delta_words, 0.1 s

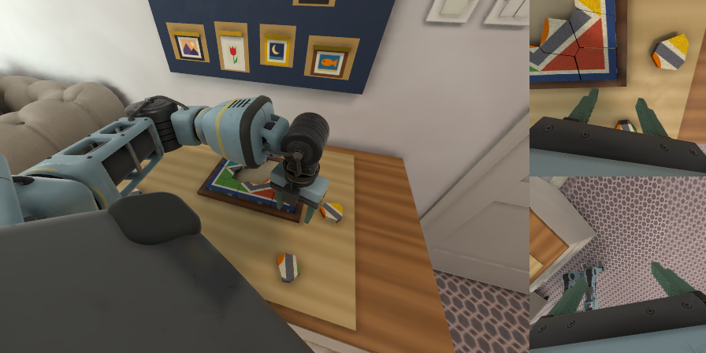R 489 144 -210, 0 100 0, 73 0 -68, 110. L 71 407 284, 1 100 1, 83 0 -55, 65. Base. Head 43 46. Camera 477, 0 71 70, 100 0 0

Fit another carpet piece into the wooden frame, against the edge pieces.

R right 0 L left 7 down 4 near 60 cw 5 B500500500
